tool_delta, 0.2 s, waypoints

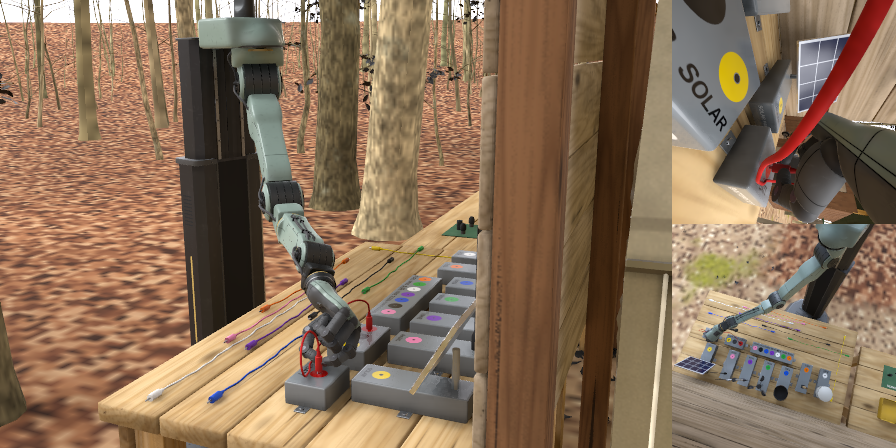R -43 557 1256, -42 59 -69, 81 -10 -58, 1, tips 22 41 129, 26 67 131, 8 54 77, -14 52 68. Base. Camera 625, 0 23 97, 100 2 0

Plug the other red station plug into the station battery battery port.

R505499504495512509500t504522488i504478485m500499501r500500499 B500500500
